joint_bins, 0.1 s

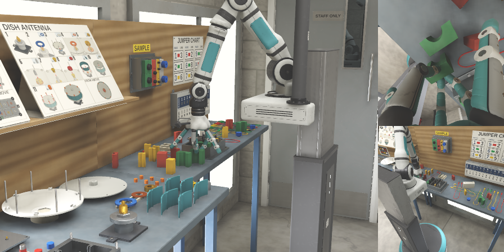R joints -35 28 134 -1 18 121, 358 208 63, 0 0 -100, 8 -100 0, 15, tips 0 -15 147, 106 -34 135, 9 13 147, -9 13 146, -109 -35 133. Torso joints 778. Base. Camera -515 1938 540, 46 -87 -19, -88 -47 0

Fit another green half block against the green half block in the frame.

128 119 130 128 135 128 0 128 128 128 128 128 128 128 128 128 128 128 128 129 128 129 128 128 128 128
